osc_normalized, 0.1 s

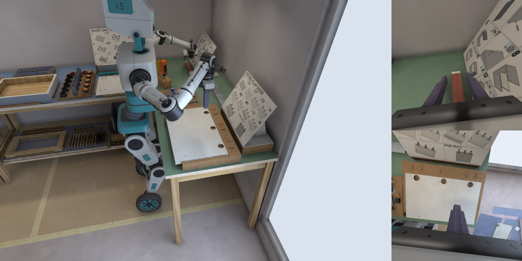R 380 -340 279, 0 0 -100, 0 -100 0, 0. L 467 763 65, -3 74 -67, 100 4 0, 59. Base. Camera 109 -1416 1028, 15 75 -64, 98 -19 1

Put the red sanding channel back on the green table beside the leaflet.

[0.000, 0.000, 0.000, 0.000, 0.000, 0.000, 1.00, -0.005, 0.002, -0.021, 0.000, 0.000, 0.000, 0.08, 0.000, 0.000, 0.000]
